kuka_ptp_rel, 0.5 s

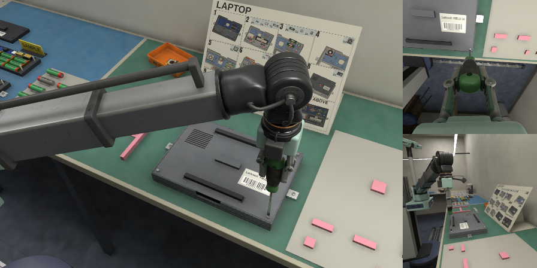R joints 65 103 186 186 0 -103 110, 394 -735 204, 0 0 -100, 10 -100 0, 31. Torso joints 576. Base. Camera -59 -847 820, 58 35 -74, 46 -88 -6

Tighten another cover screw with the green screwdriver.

PTP_REL {A1 0.19, A2 0.06, A3 -2.1, A4 -2.1, A5 0.25, A6 0.14, A7 -64.02}
GRIP(21.6)
